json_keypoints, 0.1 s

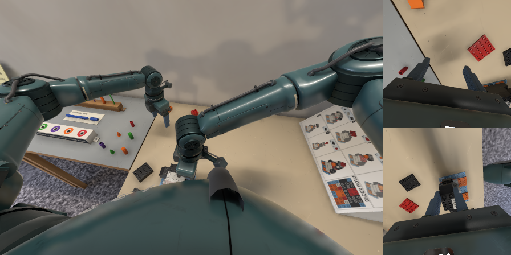R 295 51 108, 0 0 -100, -100 6 0, 31. L 522 228 89, -1 0 -100, -57 -82 1, 81. Base. Head 10 50. Camera 105 13 562, 63 11 -76, 17 -99 0
{"right": {"points": [294.9, 50.4, 228.0, 320.7, 49.4, 108.1, 270.2, 52.6, 107.9]}, "left": {"points": [523.6, 228.3, 209.3, 493.7, 186.7, 89.6, 551.3, 269.5, 88.9]}, "base": [0.0, 0.0, 0.000], "head": [0.172, 0.871]}

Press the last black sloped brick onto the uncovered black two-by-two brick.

{"right": {"points": [293.1, 51.6, 224.1, 303.7, 51.7, 104.1, 283.4, 52.8, 104.1]}, "left": {"points": [523.6, 228.2, 209.4, 493.6, 186.6, 89.7, 551.2, 269.4, 89.0]}, "base": [-0.1, 0.0, 0.000]}
